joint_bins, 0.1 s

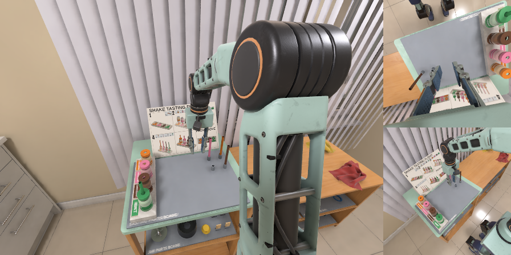R joints 6 18 8 99 -2 64 3, 501 11 245, 0 1 -100, 0 100 1, 33. Torso joints 385. Base. Camera 7 120 699, 81 -14 -57, -17 -99 0

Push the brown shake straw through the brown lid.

138 134 130 120 126 130 120 62 128 128 128 128
